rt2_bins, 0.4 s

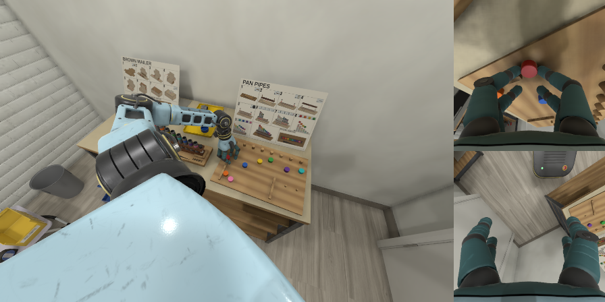R 365 -262 406, 0 0 -100, 0 100 0, 112, tips 19 -66 131, 19 66 131, -19 66 131, -19 -66 131. L 375 394 30, 1 -26 -97, 100 5 0, 23, tips 19 19 131, 19 -20 131, -19 -20 131, -19 21 131. Base. Head 52 53. Camera 98 60 659, 37 48 -80, 79 -61 0

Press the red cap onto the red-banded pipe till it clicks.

0 128 128 128 128 128 128 0 128 128 128 128 128 128 128 128 128 128 128 128 128 128 128 128 128 128 239 128 125 127 128 132 127 128 132 127 128 124 127 128 128 128 128 128
